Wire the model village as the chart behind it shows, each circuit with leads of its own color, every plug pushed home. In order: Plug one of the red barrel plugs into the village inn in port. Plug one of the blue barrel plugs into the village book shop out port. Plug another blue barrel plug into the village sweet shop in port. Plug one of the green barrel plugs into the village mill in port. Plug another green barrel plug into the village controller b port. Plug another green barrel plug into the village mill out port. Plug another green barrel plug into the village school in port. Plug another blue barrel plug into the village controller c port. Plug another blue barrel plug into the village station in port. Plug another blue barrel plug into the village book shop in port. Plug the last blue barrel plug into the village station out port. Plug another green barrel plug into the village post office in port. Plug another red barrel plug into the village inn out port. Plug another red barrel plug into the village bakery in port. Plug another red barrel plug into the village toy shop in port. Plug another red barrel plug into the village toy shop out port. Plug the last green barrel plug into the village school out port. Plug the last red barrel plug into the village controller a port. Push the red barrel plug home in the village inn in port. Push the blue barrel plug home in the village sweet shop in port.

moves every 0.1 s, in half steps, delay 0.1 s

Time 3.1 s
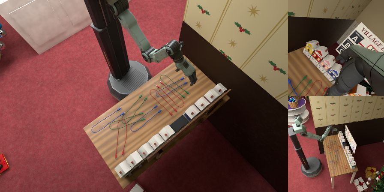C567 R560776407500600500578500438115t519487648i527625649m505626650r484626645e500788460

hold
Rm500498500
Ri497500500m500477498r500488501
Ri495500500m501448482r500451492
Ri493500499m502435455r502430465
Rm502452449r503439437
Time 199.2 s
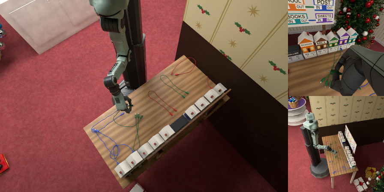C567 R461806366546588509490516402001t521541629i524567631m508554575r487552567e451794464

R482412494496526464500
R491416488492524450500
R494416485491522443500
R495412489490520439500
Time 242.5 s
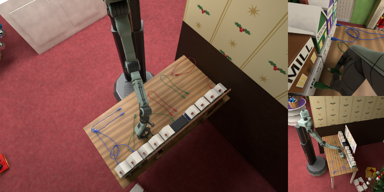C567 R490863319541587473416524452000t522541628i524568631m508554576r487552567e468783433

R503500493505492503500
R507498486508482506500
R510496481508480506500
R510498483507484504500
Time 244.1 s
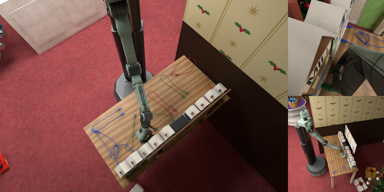C567 R493863314540591485422524442000t521542628i524568631m508554576r487552567e471775421

R513496487
R515496486
R517494484
R517494484
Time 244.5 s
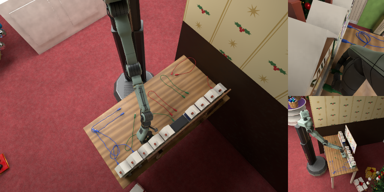C567 R494863313540591485422524442000t519542628i524568631m508554576r487552567e472774420

R515494484
hold
hold
hold
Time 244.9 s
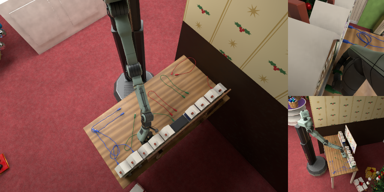C567 R495863312540591485422524442000t518542628i524568631m508554576r487552567e473772418

hold
R512494489
R515494486
R517494484
R517494484
hold
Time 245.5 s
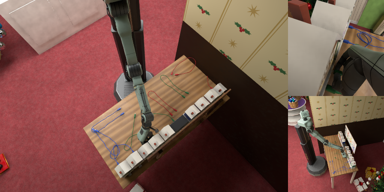C567 R495863311540591485422524442000t518542628i524568631m508554576r487552567e473771417

hold
hold
hold
R514494489
hold
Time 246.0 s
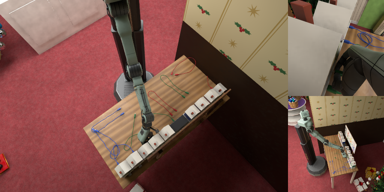C567 R496863311540591485422524442000t518542628i524568631m508554576r487552567e473771416

R516492488
R518492488
R518492488
hold
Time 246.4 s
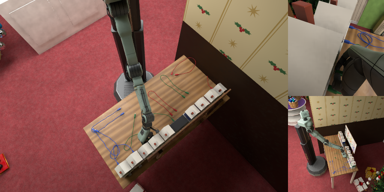C567 R496863311539591485422524442000t518542628i524568631m508554576r487552567e474770416

hold
R511494493500500500500
R507496494
R503498497500500500500t508516492
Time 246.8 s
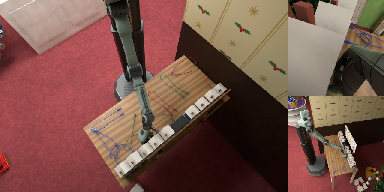C567 R496863311539591485422524443000t518542628i524569631m508554576r487552567e474770416

R500500498
hold
R501500498
hold
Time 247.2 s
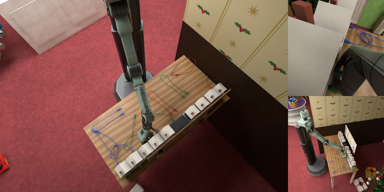C567 R496863311540591485422524442000t519542628i524568631m508554576r487552567e473771416

R501500498
R500500500 B500500500
hold
hold
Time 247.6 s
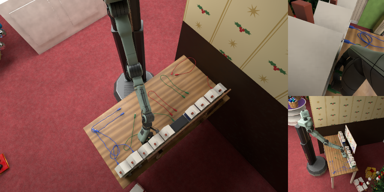C567 R496863311540591485422524442000t520542628i524568631m508554576r487552567e473771417

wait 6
Rt503509497i502491495
Rt500501500i500499500
Rt500499500i500501500
Rt500499500
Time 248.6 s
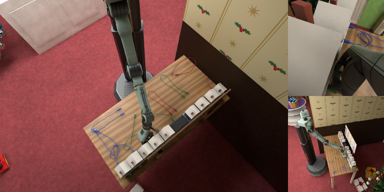C567 R496863311540591485422524442001t520541629i525568631m508554576r487552567e473771417

Rt501499500i500501500
Rt501499500i500501500
Rt500495500i499505500
Rt500495500
Rt500497500m500500501r500499501
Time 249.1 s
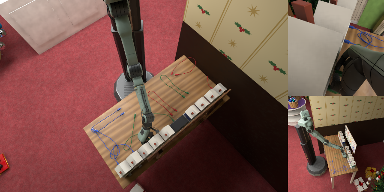C567 R496863311540591485422524442005t520538629i524571631m508554576r487552567e473771417

Rt501501500m500499506r500498506
Rt502503500i500501499m500498509r500496508
Rm500498509r500497508
R497500503m500500507r500499506
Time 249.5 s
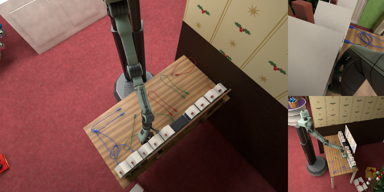C567 R496863311539591485422524442008t521537629i524575631m508552583r487549573e473771417

R492500510m500500503r500500505
R488500517m500501502
R485500522m500500502
R485500522
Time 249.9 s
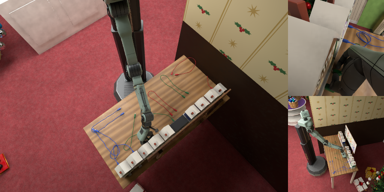C567 R495863313539591485422524442007t522538629i524575630m508552588r487548579e472774420

R486502518m500500501
R490502511
hold
hold
